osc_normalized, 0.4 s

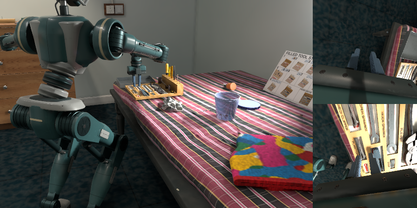R 513 -123 74, -1 -1 -100, 64 -77 0, 21. L 459 314 182, 34 0 -94, 60 -77 22, 28. Base. Camera -1064 -846 575, 88 33 -34, 35 -94 0

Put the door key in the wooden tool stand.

[-0.108, -0.656, 0.037, -0.124, 0.136, 0.027, 0.42, 0.000, 0.000, 0.000, 0.000, 0.000, 0.000, 0.48, 0.000, 0.000, 0.000]
